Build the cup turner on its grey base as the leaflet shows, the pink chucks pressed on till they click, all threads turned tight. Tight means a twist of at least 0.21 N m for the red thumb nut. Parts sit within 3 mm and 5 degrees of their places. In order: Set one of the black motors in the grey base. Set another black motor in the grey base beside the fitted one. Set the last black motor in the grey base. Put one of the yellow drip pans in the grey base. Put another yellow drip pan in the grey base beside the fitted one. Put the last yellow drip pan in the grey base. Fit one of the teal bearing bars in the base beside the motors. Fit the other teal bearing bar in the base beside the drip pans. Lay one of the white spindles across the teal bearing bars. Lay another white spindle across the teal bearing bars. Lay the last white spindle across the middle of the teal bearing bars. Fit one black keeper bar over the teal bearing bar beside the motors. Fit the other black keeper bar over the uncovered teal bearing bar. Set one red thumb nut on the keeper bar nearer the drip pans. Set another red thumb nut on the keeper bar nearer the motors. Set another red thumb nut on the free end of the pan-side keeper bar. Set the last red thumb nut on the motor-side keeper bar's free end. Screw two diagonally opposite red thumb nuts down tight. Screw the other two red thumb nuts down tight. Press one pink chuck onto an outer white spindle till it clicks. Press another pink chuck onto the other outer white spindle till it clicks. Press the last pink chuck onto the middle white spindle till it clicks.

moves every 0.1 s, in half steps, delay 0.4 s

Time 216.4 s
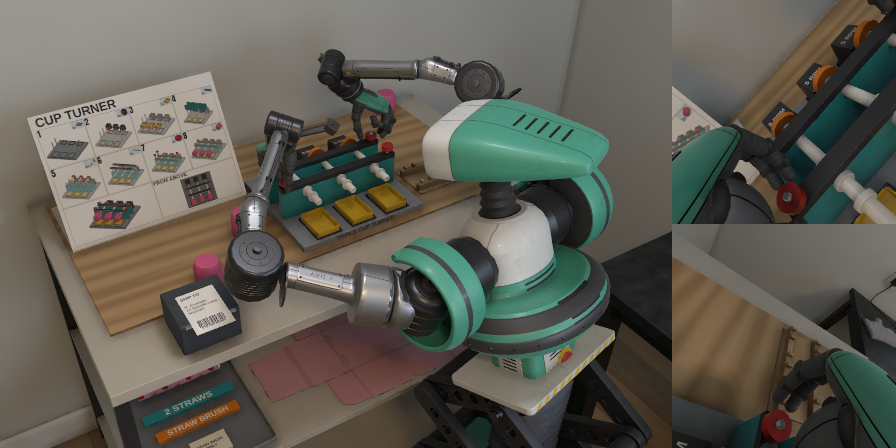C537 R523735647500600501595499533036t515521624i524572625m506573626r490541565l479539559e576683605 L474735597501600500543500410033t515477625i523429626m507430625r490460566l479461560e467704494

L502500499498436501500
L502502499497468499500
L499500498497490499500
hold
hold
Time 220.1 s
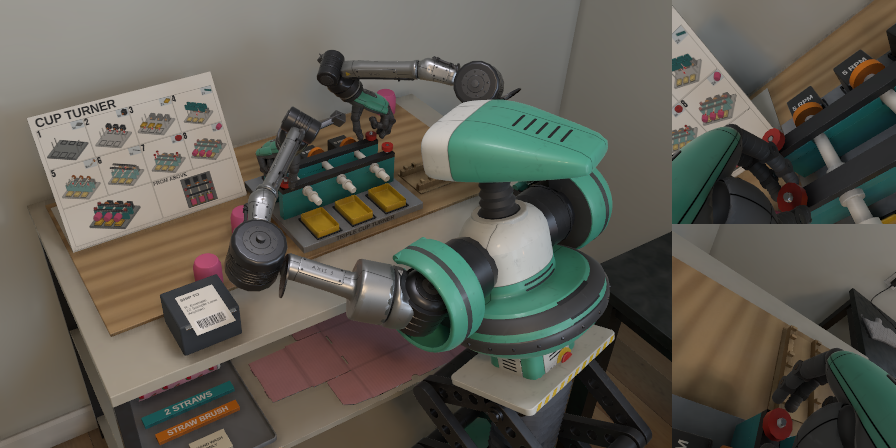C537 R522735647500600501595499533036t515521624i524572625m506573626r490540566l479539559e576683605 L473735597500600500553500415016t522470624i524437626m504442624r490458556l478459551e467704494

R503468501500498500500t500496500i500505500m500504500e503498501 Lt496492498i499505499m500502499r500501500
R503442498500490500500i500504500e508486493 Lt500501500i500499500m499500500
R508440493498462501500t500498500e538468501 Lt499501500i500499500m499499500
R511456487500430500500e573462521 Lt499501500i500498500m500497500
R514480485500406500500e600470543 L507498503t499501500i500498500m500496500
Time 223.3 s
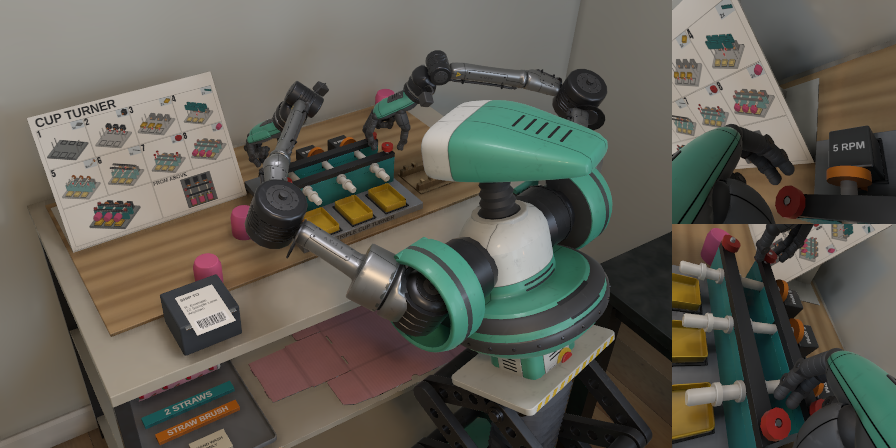C537 R528735630501600500401501516045t515517624i524577625m506576626r490540566l479539559e635702631 L462734612500600500587500450045t515483624i524423626m506423625r490460566l479461560e474699515

R479500524t496508499 L489502528t504491500
R488502531t494509499 L498502532t507490500
R502502534t491508499 L511502531t509491500
R515502533t489504500 L525502527t510495500
R523502523t490498500 L533502515t510501500
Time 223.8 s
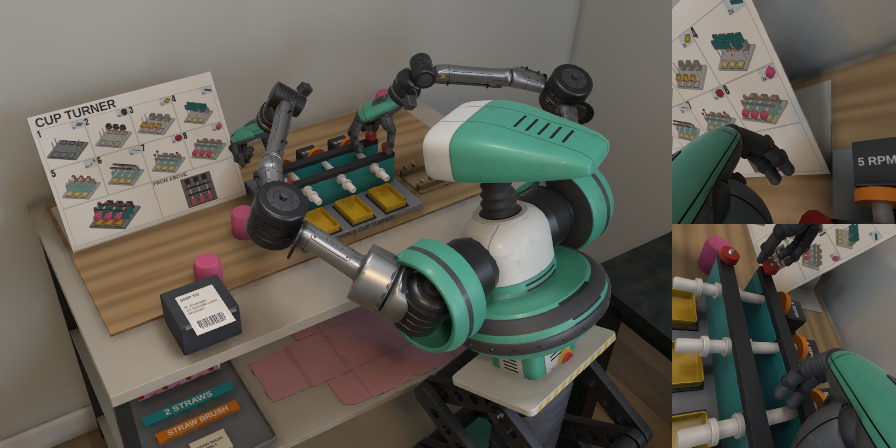C537 R521735630501600500401501516048t522513624i524577625m506576626r490540566l479539559e628700631 L455734615501600500587499450049t508487624i524423626m506423625r490460566l479461560e475700518

R531502512t493494501 L535500504t508506501
R529500499t497492501e530502496 L530500491t504509501
R525498487t502493501 L524498481t500511501
R517496478t504495500 L510498473t496506500
R509500476t505496500 L500500472t494503500
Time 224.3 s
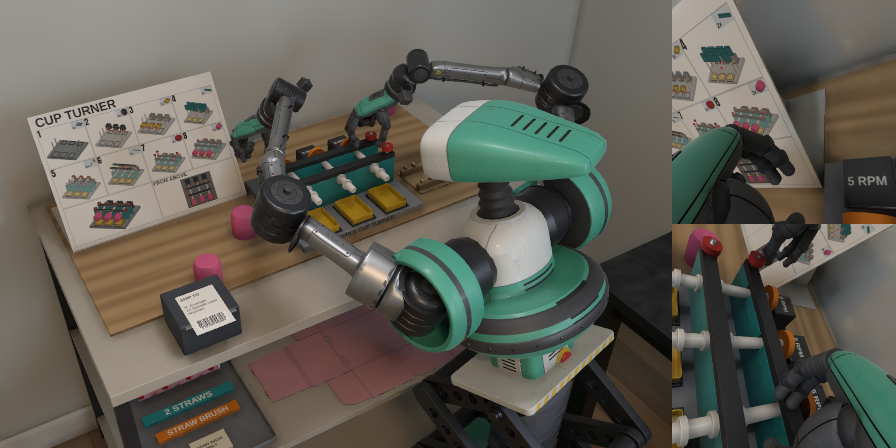C537 R523735637501600500401501516038t510523623i524577625m506576626r490540566l479539559e631702632 L459735620501600500587499450035t520474623i524423626m506423625r490460566l479461560e477700522

R499498475t507498500 L488500477t493501500
R489498474t508500501 L480498479t492499500
R479498477t508502501 L473498486t491497500
R471498487t507505500 L469500495t492494500
R469500500t505508500 L470502509t494491500
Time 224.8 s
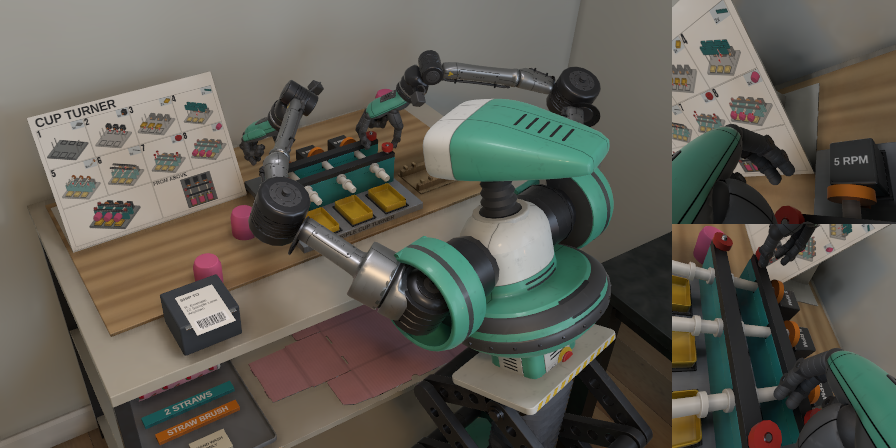C537 R527735633501600501401500516048t510513624i524577625m506576626r490540566l479539559e635702631 L462735615500600500587500450048t520486624i524423626m506423625r490460566l479461560e475699517

R472500512t502510500 L476502519t499490500
R480500521t499511500 L489500525t502490500
R489500528t496510499 L501500529t505492499
R501500529t493506499 L512500528t507494500e513494522
R513502530t491501499 L522500524t508498500e512494521
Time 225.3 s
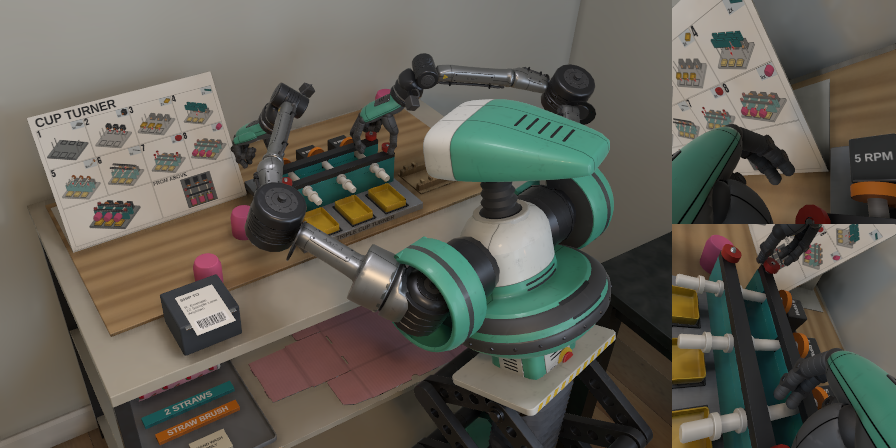C537 R522735630501600501401501516050t521511625i524577625m506576626r490540566l479539559e629700631 L456735614500600500587500450049t509487624i524423626m506423625r490460566l479461560e474700517

R523502523t491497500 L530500515t509502501e511494510
R527502514t491493501 L533502504t508507501e504494502
R529502501t494489501 L530502491t506511502
R528498488t497487502 L525500480t502514502
R522498478t501488501 L514498473t499513501
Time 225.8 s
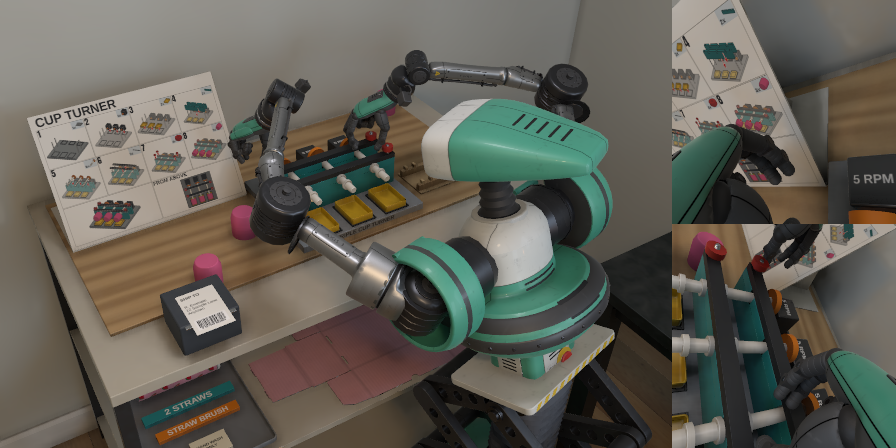C537 R522735636501600501401501516033t517528623i524577625m506576626r490540566l479539559e629701632 L457735620501600500587500450033t513472623i524423626m506423625r490460566l479461560e477699522

R510496473t503491501 L503498470t496510500
R498498473t505495500 L489498474t496506500
R488500477t505499500e493486497 L480500479t494502500
R481500484t505502500 L475500489t495499500
R475500489t506505501 L474500499t495496500
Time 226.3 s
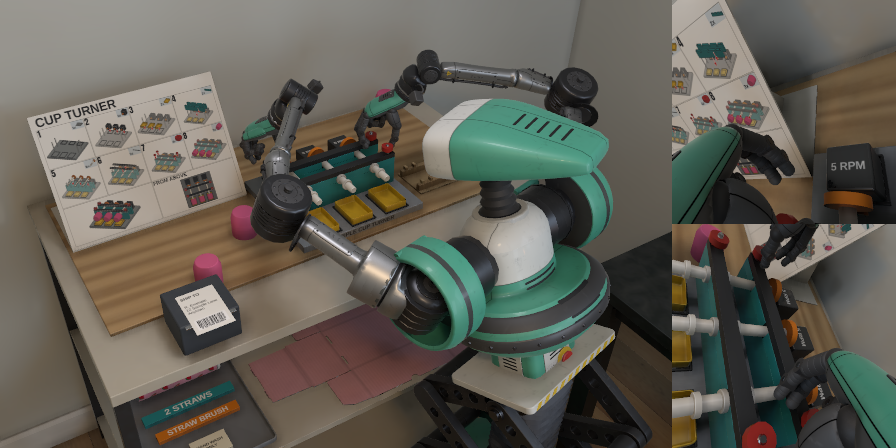C537 R527735634500600501401500516048t510513624i524577625m506576626r490540566l479539559e634703631 L462735616500600500587500450048t521486624i524423626m506423625r490460566l479461560e476698518

R472500500t505508501 L473500509t496493500
R472500512t503511500 L478502518t498490500
R480500521t500513500 L488502526t501488500
R487502529t496513499 L498502532t505487499
R501502532t493510499 L511500531t508488499
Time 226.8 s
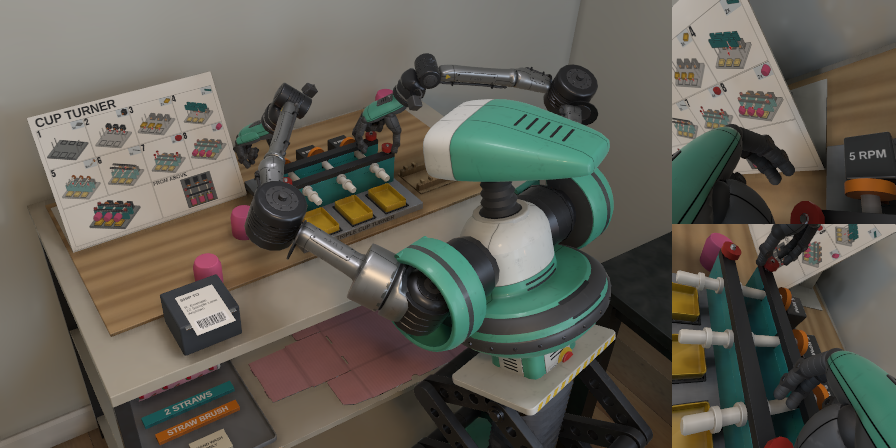C537 R524735630501600501401501516055t516507625i524577625m506576626r490540566l479539559e631700631 L458735613500600500587500450055t513493624i524423626m506423625r490460566l479461560e474699516

R512502532t491505499 L523502526t510492500
R523502523t491500500 L531502516t510498501
R529502513t492495500 L534502505t509504502
R529502501t495491501 L531500493t507509502
R527502491t498488501 L524500481t503512502
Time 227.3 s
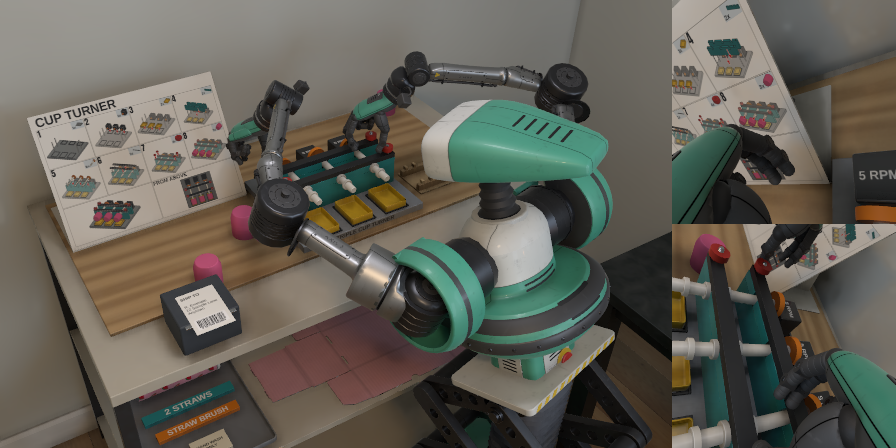C537 R520735634501600501401501516037t520524624i524577625m506576626r490540566l479539559e628701631 L455735618501600500587500450038t509476622i524423626m506423625r490460566l479461560e476700521

R521500480t501488502 L514500473t499512501
R513500476t503489501 L506500471t496511501e491492477
R505498481t506492501 Lt494509500
Rt507496501 Lt492505500
Rt507500501 L498500497t492501500
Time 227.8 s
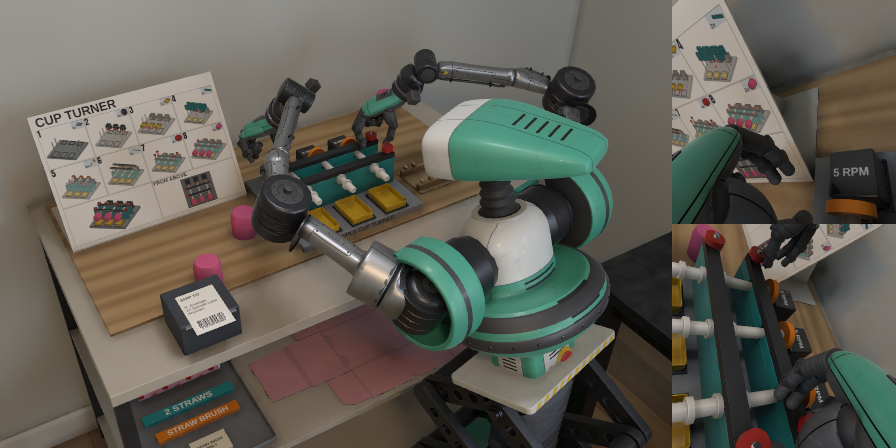C537 R527736635501600501401500516042t508520624i524577625m506576626r490540566l479539559e634702631 L462735617500600500587500450041t523479624i524423626m506423625r490460566l479461560e476699520

R500500500t505502500 Lt494499500
Rt503504500 Lt496497500
R497500495t502505500 L495500496t497496500
R491500485t501506500 L487500489t499495500
R483500483t501506499 L477500488t499495499
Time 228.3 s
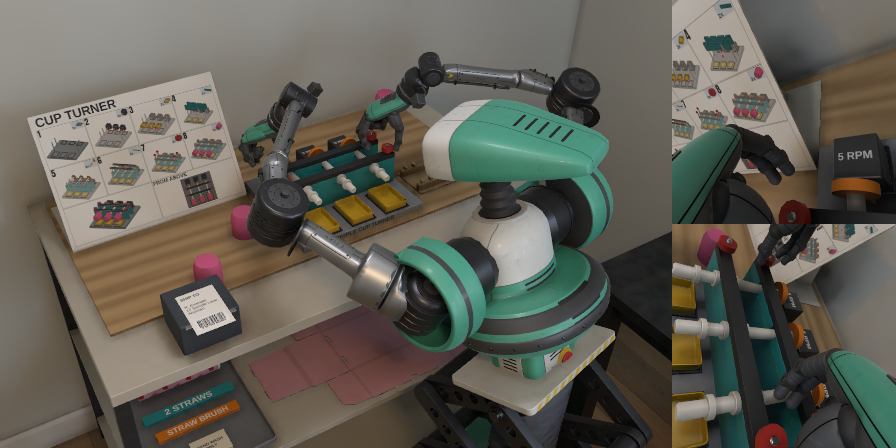C537 R527736633501600501401501516051t515511625i524577625m506576626r490540566l479539559e634702631 L462735615500600500587500450051t515489625i524423626m506423625r490460566l479461560e475698517

R476500484t502508499 L473500493t499493499
R471500494t502509499 L472502503t500492499
R471500506t501511499e478486499 L473502514t501490499
R476500519t498512499e484494500 L481500523t503489499
R485500525t496510499e491498501 L494500529t505490500
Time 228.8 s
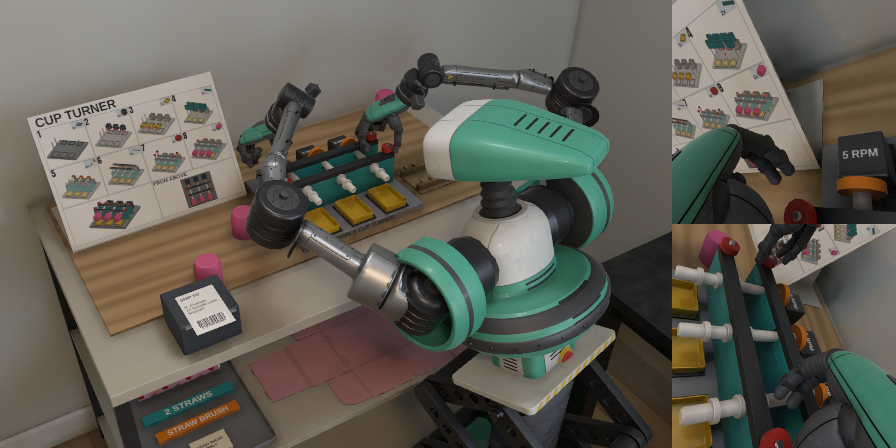C537 R525736630501600501401501516051t516510624i524577625m506576626r490540566l479539559e632702631 L459735613500600500587500450051t513490624i524423626m506423625r490460566l479461560e474699516

R497502530t494506500 L507500531t506492500
R507500531t493502500 L519500528t507496501
R517502525t493498501 L527500519t507501501
R525500515t495495501 L531500509t507505501
R528502504t496492501 L530500496t505509501
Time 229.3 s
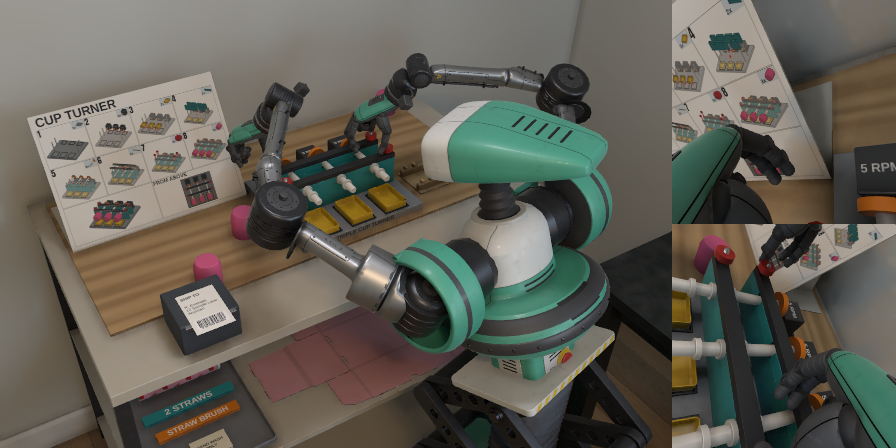C537 R520735633501600501401501516037t520524623i524577625m506576626r490540566l479539559e628700631 L455735617501600500587500450039t510477623i524423626m506423625r490460566l479461560e476700520

R529502494t498489501 L527500486t502512502
R525500483t501488501 L519500477t499513501
R515498475t503489501 L509500472t496512501e490494476
R506498471t505492501 L497498472t494509500e490494471
R494498471t506496500 L485498474t493506500e490498476
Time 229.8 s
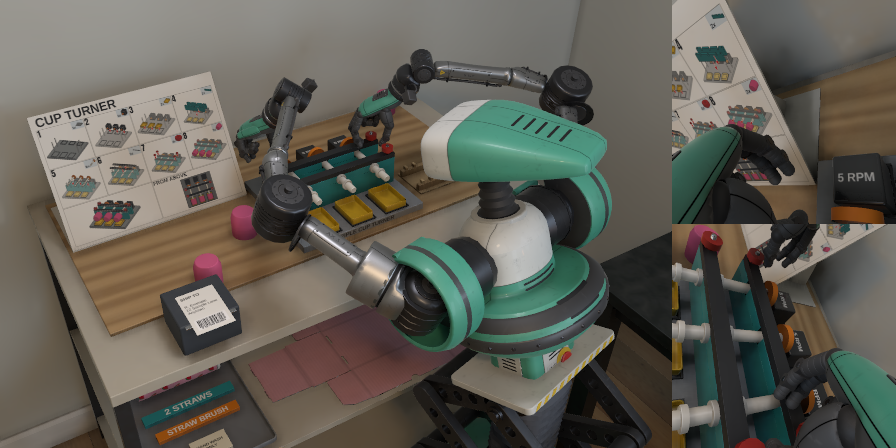C537 R525736637501600501401500516038t510523624i524577625m506576626r490540566l479539559e633702631 L461735619500600500587500450037t522476624i524423626m506423625r490460566l479461560e476700521

R486498476t507500500 L476500484t492502500e493500485
R476500484t506503500 L473500493t494498500
R474500495t504506500 L474500504t496495500
R473502505t503508500 L475500513t497492500
R474500515t500510500 L483500522t500490500
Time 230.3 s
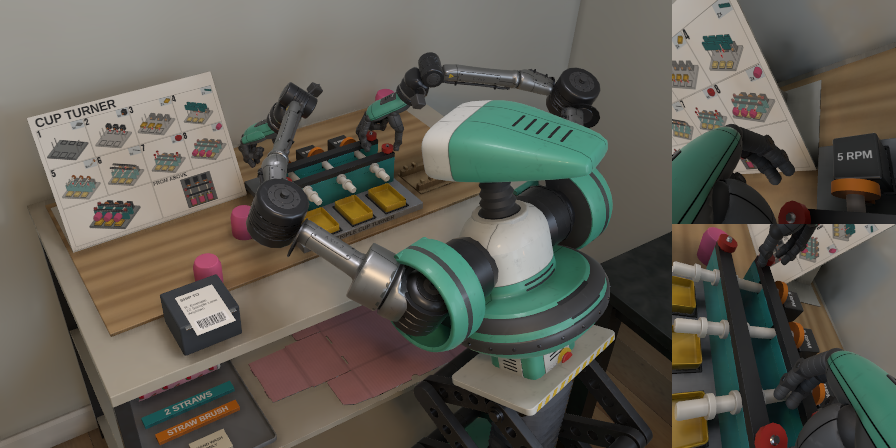C537 R527736631501600501401500516052t513510624i524577625m506576626r490540566l479539559e633702631 L460735614500600500587500450052t517491625i524423626m506423625r490460566l479461560e474699516

R482500525t497512499e487496501 L491500528t503488500
R493500532t494511499e496498500 L505502532t506489500
R507502535t492507499e509500499 L519500531t509491500
R519504531t491502500e514508501 L531502524t509496500
R527504521t492498500 L536502513t509502500
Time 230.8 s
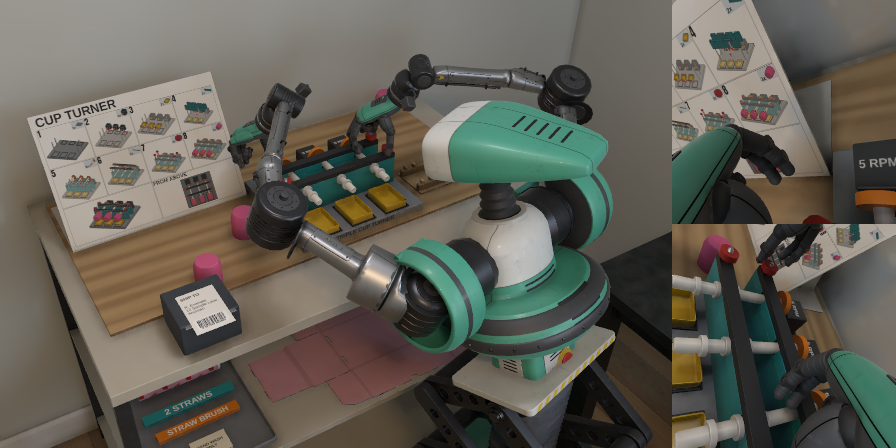C537 R520736631501600501401501516046t523515624i524577625m506576626r490540566l479539559e628701631 L455735616500600500587500450049t507487624i524423626m506423625r490460566l479461560e475700518

R532502507t494494501 L534502498t507507501
R531500493t498493501 L530498484t504510501
R526498482t500493501 L519496473t500509501
R517498474t502495501 L508498470t497506501
R503498470t503496501 L494500471t495504501
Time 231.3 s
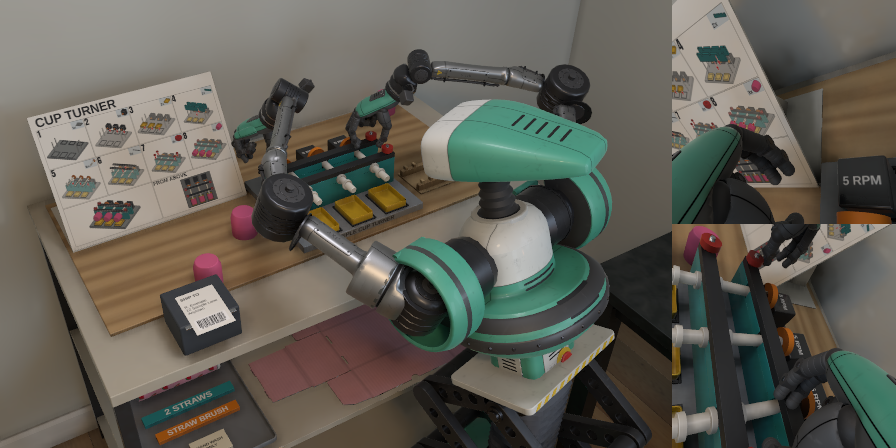C537 R524736637501600501401501516038t512523623i524577625m506577626r490540566l479539559e632702631 L460736620500600500587500450037t518475623i524423626m506423625r490460566l479461560e477699522

R491500470t505498500 L485500474t494502500
R480500475t505500500 L473500481t493500500
R472500480t506503500 L466502490
R467498492t506506500 L464502503t495495499
R466500506t504508500 L470502516t497493499
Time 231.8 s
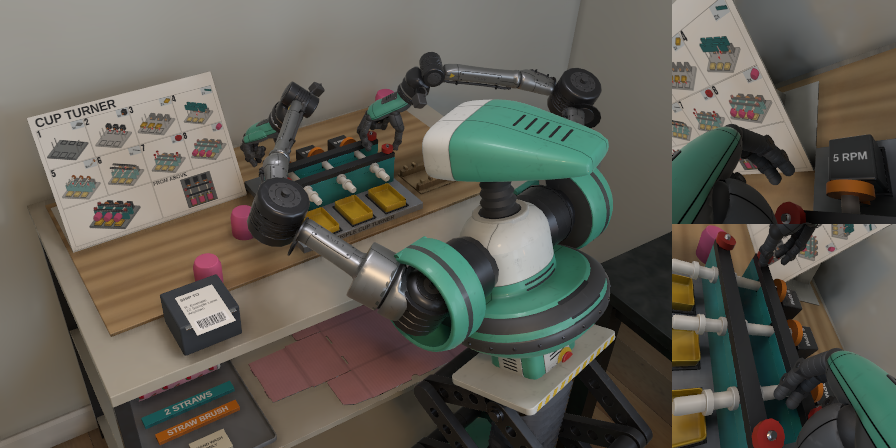C537 R528736632501600501401500516048t510514625i524577625m506577626r490540566l479539559e635702631 L462735615500600500587500450048t520486625i524423626m506423625r490460566l479461560e474699516

R473500521t501509499 L481500527t500492499
R483500529t498509499e487498501 L495500534
R496500533t496507499e497498499 L508500533t504496500e516494530
R509500534t494503500 L521500527t505499501
R520500530t493500500 L530500519t507501501
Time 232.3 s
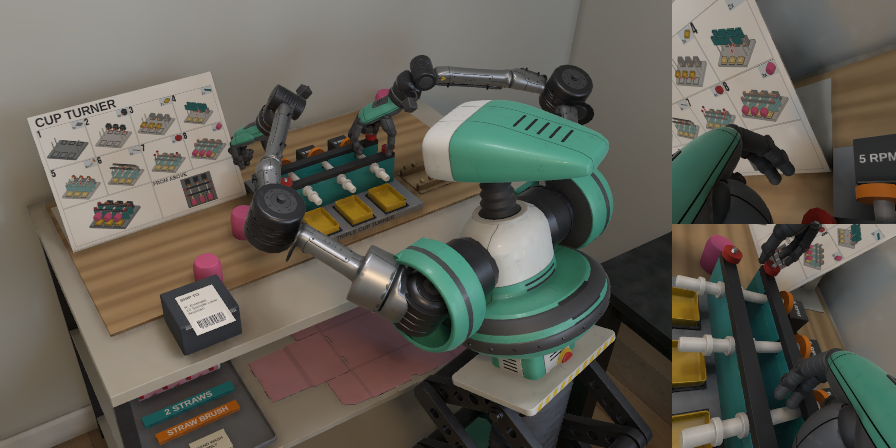C537 R521736630501600501401501516049t520513625i524577625m506577626r490540566l479539559e628701632 L455736614501600500587500450047t510485624i524423626m506423625r490460566l479461560e474700517

R530502519t493496501 L538500510t508504501
R534500505t496495501 L537502496t506508501
R533500492t498493501 L534500482t504511502
R525498480t501495500 L519498473t500509501
R516498472 L507498468t499507501
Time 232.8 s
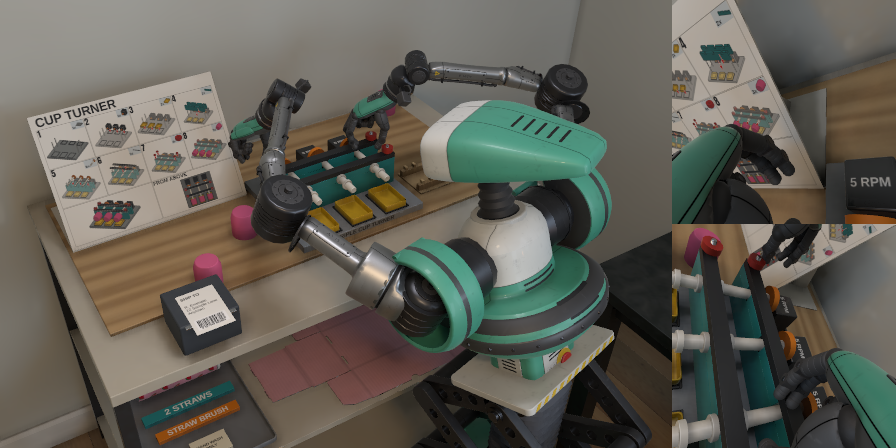C537 R521736637501600501401501516038t515524624i524577625m506577626r490540566l479539559e630702632 L457735620500600500587500450036t514474623i524423626m506423625r490460566l479461560e477699522

R508498474t503498500 L498500473t497501500
R502500485t505499500
Rt504501500 Lt498497499
Rt503502500 Lt497497499
Lt497496499
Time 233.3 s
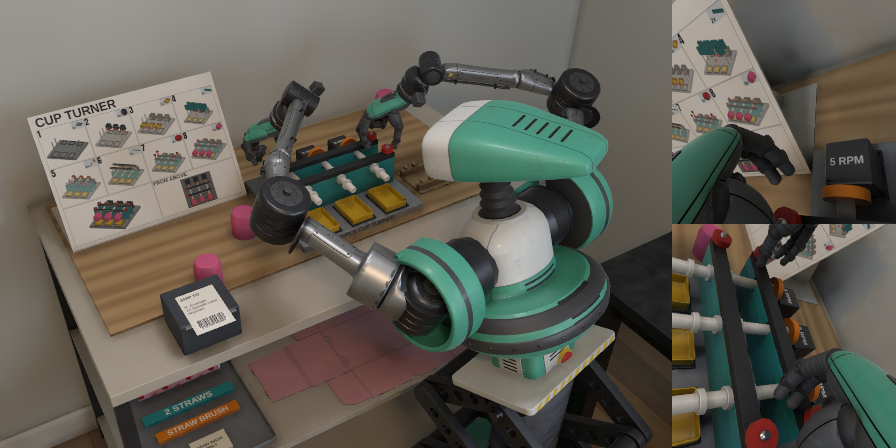C537 R528736633501600501401500516047t512515624i524577625m506577626r490540566l479539559e635703631 L463735615500600500587500450048t517486625i524423626m506423625r490460566l479461560e475699517

R502500499t501501500i500497500m500496500 L501498497t498499500i500504500m500503500
R511498496i500495500m500494500 L509496492i500507499m500505500
R521496497t500501500i500495500m500494500 L518496487i500507499m500505500
R520494498i500495500m500494500 L517496490i500506500m500505500
Ri500495500m500494500 Li500504500m500505500
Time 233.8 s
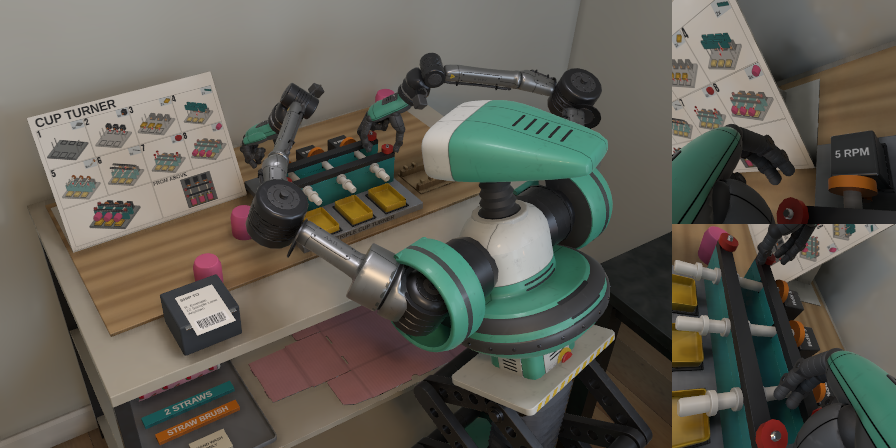C537 R528736633501600501401501516047t515514624i524577625m506576626r490540566l479539559e636703631 L463736615500600500587500450047t516485624i524424626m506423625r490460566l479461560e475699517

R502500499i500495500m500494500 Li500504500m500505500
Ri500495500m500494499 Li500505500m500505500
Ri500495500m500494499 Li500505500m500505500
R502498499500502500500i500495500m500494500 Li500505500m500505500
R502498499i500495500m501500500 L502498499500502500500i500503500m500505500
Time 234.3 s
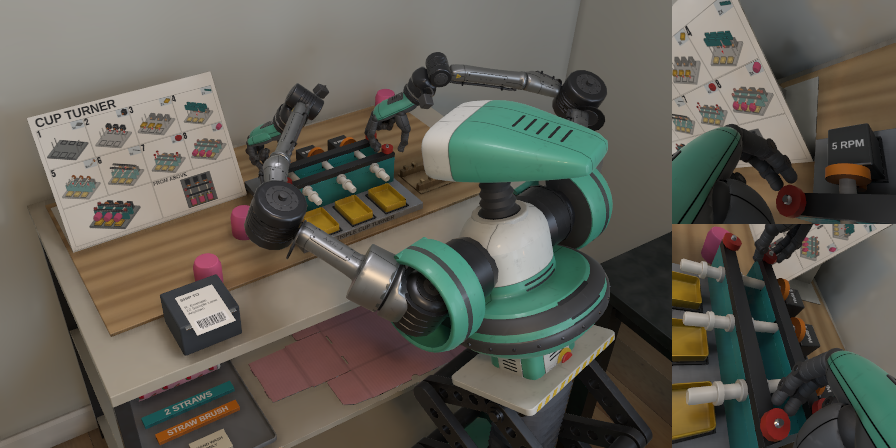C537 R531735632500600501401500516037t515515624i524568625m506566626r490540566l479539559e638704630 L465735613500600500587500450038t515485624i524433625m506432625r490460566l479461560e474698515

R502500499500504500500t500506500i500498500m500498499 L502500499500504500500t500497500i500501500m500501500
R502500499500508500500t501516498i499494498m499494497r500500498l500500499 L503500498500508500500t501489499i499504498m500503498r500500499l500500499
R502500499500516500500t502526494i498489495m499489494r500500497l500500497 L503498498500516500500t502479496i498509497m500508496r500500497l500500498
R502498499500536500500t502528491i497486494m499486493r500500497e501482495 L503498501500538500500t503471492i497515495m500513494l501500497e487506475
R503498498500560500500t502523492r500500497l501500497 L504498500500560500500t502475492i497515494m499513494r500500497
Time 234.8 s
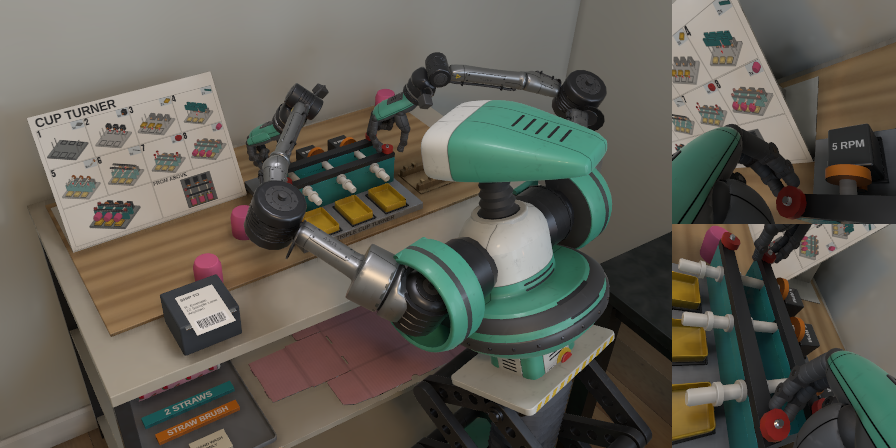C537 R531736632501600501401500517032t515516624i524563626m507562626r490540566l479539559e638704630 L465735613500600500586500450032t515485624i524438626m506438626r490460566l479461560e474699515

R503498498500584500500t503525492i498484495m499485494r500500497 L506498499502584499500t502473491i497518494m499514494r500500497l501500497
R502498499500598500500r500500497l501501498 L506498499502600499500r500500497
R502498499501596502500m500484493r500500497l500500498e446448488 L503498498502596499500t501475491i498519493m500514494r500500497l500500498e482534478
R501498497503580501500t505526491l500500498 L504498500500580500500t500475491i498520492r500500497l500500498
R503498498502548499500r500501497l500500498 L506498499500548500500
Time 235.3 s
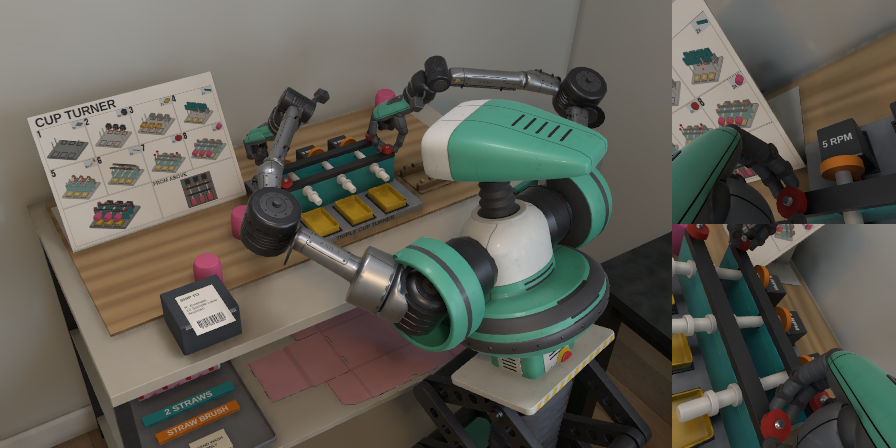C537 R531736632501600500411501546018t515527623i523561625m505560624r490540562l479539556e636699629 L465735613500600500567500426019t517473623i523439625m506441624r491460562l479461556e471702509

Lt496475491m500511495r499499498l500499498
L507498496502506499500
Rt509527491r499501499l500501499 Lt494474491l500499499
hold
Lt493475491r500498499l500499499
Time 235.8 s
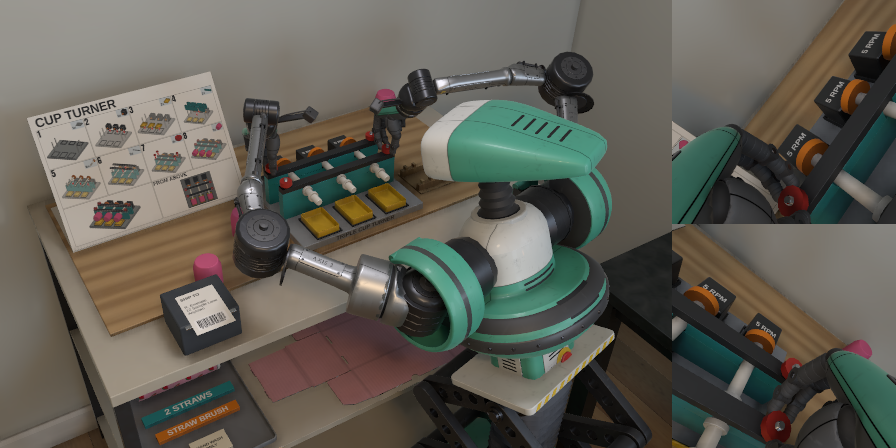C537 R531736632500600501456500590017t511526623i525559625m506559625r491540558l479540552e627691627 L465735613500600500511500401017t521473624i523439626m505443624r491461558l479461553e468708507

R502498496500516500500t510527490r500502499l500501499 L505498497498508501500
R502498496498540501500 L505498497498520501500
R501498497500558500500 L505498497499530498500
R501498497500564500500 L505498497499534498500t492475491r500499499l500499500
R501498497500554500500 L505498497500528500500
